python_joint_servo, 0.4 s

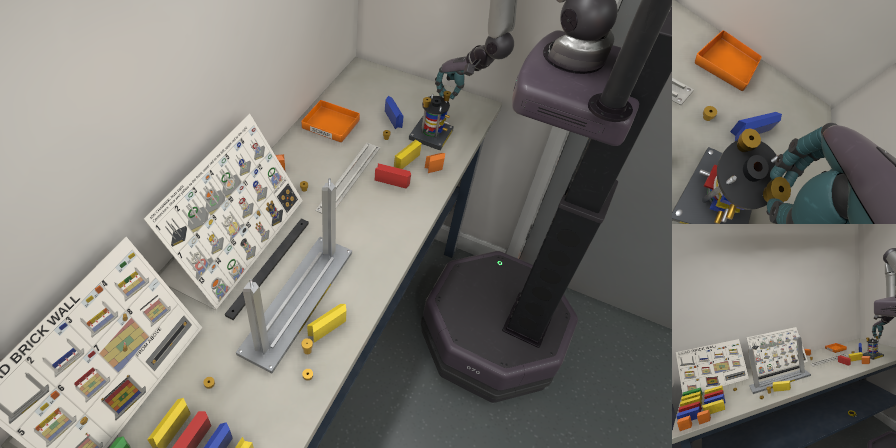R joints 35 68 3 126 -18 -50 -11, 383 -124 159, 1 0 -100, 99 -13 1, 16, tips 14 32 124, 24 62 125, 7 63 125, -10 43 56, -22 42 51. Torso joints 978. Base. Camera -60 1315 1258, 33 -56 -76, -86 -51 0
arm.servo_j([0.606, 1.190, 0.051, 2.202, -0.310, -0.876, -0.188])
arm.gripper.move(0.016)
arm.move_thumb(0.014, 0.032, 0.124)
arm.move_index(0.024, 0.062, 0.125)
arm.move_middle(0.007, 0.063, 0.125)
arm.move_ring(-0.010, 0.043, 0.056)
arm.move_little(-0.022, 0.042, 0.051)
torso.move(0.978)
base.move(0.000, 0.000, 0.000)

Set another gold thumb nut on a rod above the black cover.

arm.servo_j([0.712, 1.163, 0.022, 2.085, -0.955, -0.701, -0.157])
arm.gripper.move(0.001)
arm.move_thumb(0.016, 0.051, 0.118)
arm.move_index(0.021, 0.051, 0.121)
arm.move_middle(0.006, 0.053, 0.122)
arm.move_little(-0.021, 0.042, 0.051)
